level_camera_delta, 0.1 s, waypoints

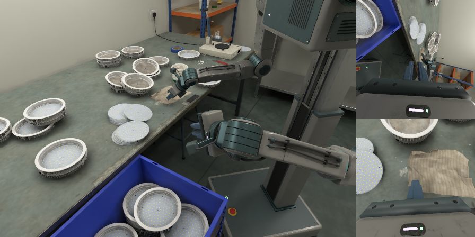R -54 623 1048, -53 77 36, 56 0 83, 0. L 51 409 503, -39 51 77, -20 -86 47, 12. Camera 1412, 0 59 81, 100 1 0

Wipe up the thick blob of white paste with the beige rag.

R499524497500501500500 L501500500501499500500
